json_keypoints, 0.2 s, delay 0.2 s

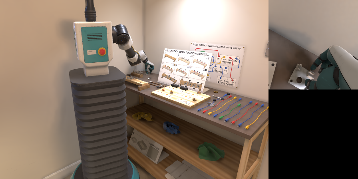R 515 -619 20, 1 1 -100, 21 -98 -1, 12, tips 15 27 125, 15 66 126, 7 43 74, -10 40 66, -21 39 60. Base. Camera -1156 157 510, 88 -32 -35, -35 -94 -2
{"arm": {"points": [514.2, -619.7, 140.0, 511.4, -603.1, 20.1, 518.3, -634.8, 19.9], "thumb": [14.8, 27.3, 124.8], "index": [15.3, 66.0, 125.5], "middle": [6.6, 43.5, 74.4], "ring": [-9.6, 39.9, 65.6], "little": [-21.5, 39.2, 59.6]}, "base": [0.0, 0.0, 0.000]}

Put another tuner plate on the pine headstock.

{"arm": {"points": [514.5, -619.9, 138.3, 512.7, -608.0, 18.4, 517.7, -630.6, 18.3], "thumb": [14.8, 34.3, 124.8], "index": [15.3, 61.0, 125.5], "middle": [6.5, 44.1, 73.6], "ring": [-9.8, 40.3, 65.2], "little": [-21.1, 39.5, 58.7]}}
